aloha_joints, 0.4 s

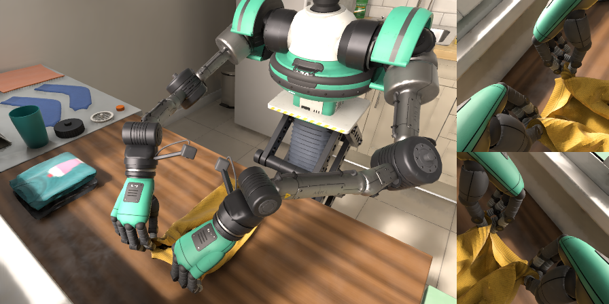R joints 65 17 -49 67 49 -63 9, 663 -42 58, -5 9 -99, 89 45 0, 0, tips 16 45 122, 20 59 126, 5 56 125, -13 52 121, -28 54 110. L joints 63 23 -48 72 52 -63 8, 654 76 57, -5 -10 -99, -89 46 0, 1, tips 17 -43 122, 23 -58 125, 4 -58 125, -13 -52 122, -27 -55 109. Torso joints 217. Base. Camera 874 333 563, -64 -51 -58, -63 78 0
[1.105, 0.399, -0.844, 1.257, 0.912, -1.104, 0.134, 0.01, 0.017, -0.043, 0.122, 0.023, -0.058, 0.125, 0.004, -0.058, 0.125, -0.013, -0.052, 0.122, -0.027, -0.055, 0.109, 1.138, 0.296, -0.855, 1.172, 0.850, -1.102, 0.159, 0.00, 0.016, 0.045, 0.122, 0.020, 0.059, 0.126, 0.005, 0.056, 0.125, -0.013, 0.052, 0.121, -0.028, 0.054, 0.110, 0.217, 0.000, 0.000, 0.000]

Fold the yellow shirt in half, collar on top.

[1.154, 0.385, -0.822, 1.233, 0.936, -1.142, 0.120, 0.00, 0.019, -0.065, 0.111, 0.020, -0.042, 0.119, 0.005, -0.050, 0.122, -0.013, -0.052, 0.122, -0.027, -0.055, 0.109, 1.188, 0.280, -0.832, 1.148, 0.875, -1.141, 0.146, 0.00, 0.019, 0.067, 0.110, 0.020, 0.040, 0.119, 0.005, 0.050, 0.122, -0.013, 0.052, 0.121, -0.028, 0.054, 0.110, 0.217, 0.000, 0.000, 0.000]
